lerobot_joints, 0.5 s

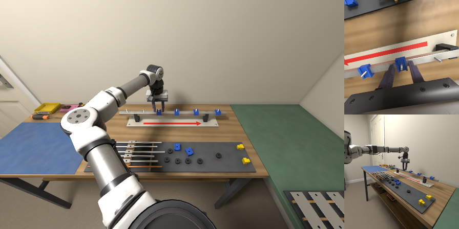R joints -50 99 89 82 81 92 147, 818 79 900, 0 -1 -100, 0 100 -1, 38. Torso joints 569. Base. Head 0 42. Camera 254 0 1367, 74 0 -67, 0 -100 0
{"j1.pos": -49.6, "j2.pos": 98.6, "j3.pos": 88.7, "j4.pos": 82.5, "j5.pos": 81.2, "j6.pos": 92.1, "j7.pos": 146.6, "grip.pos": 35, "t1.pos": 568.8, "forward.pos": 0.0, "left.pos": 0.0, "turn_left.pos": 0.0, "pan.pos": 0.1, "tilt.pos": 41.9}

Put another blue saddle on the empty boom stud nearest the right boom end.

{"j1.pos": -54.6, "j2.pos": 102.8, "j3.pos": 83.9, "j4.pos": 100.7, "j5.pos": 75.8, "j6.pos": 93.1, "j7.pos": 126.5, "grip.pos": 35, "t1.pos": 568.8, "forward.pos": 0.0, "left.pos": 0.0, "turn_left.pos": 0.0, "pan.pos": 0.1, "tilt.pos": 41.9}
